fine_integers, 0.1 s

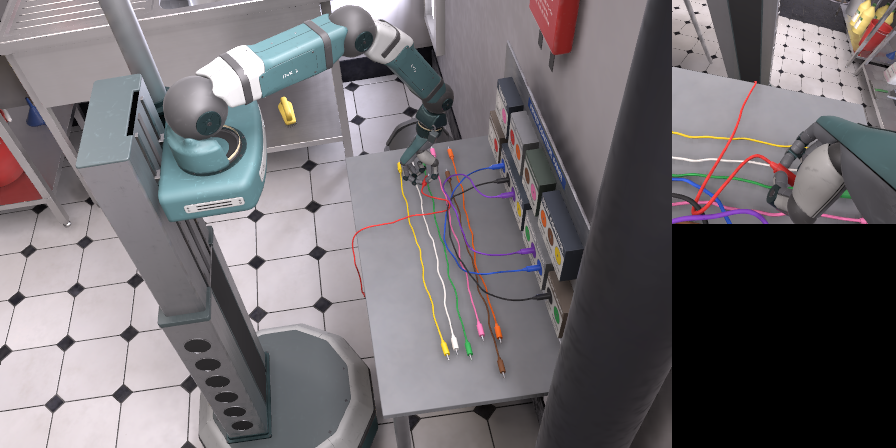R 501 199 70, 28 -44 -85, -84 33 -44, 1, tips 18 35 107, 18 57 108, 7 45 63. Camera 324 -976 1359, -4 64 -76, 99 -9 -13
50106,19852,6968,16126,-25582,8479,82,1789,3480,10656,1838,5662,10847,677,4464,6252

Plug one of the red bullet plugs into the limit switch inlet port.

50009,20004,6959,16099,-25640,8579,51,1789,3880,10456,1938,5162,10647,679,4440,6267
